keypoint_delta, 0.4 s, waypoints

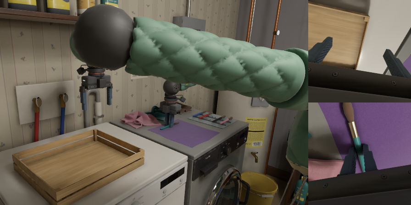R 98 434 1174, 0 100 0, 73 0 -68, 17. L -226 262 919, 0 100 0, 67 0 74, 110. Base. Camera 449, 1 26 97, 100 -4 0

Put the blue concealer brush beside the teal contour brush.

R501487501 L500500500 B500500500
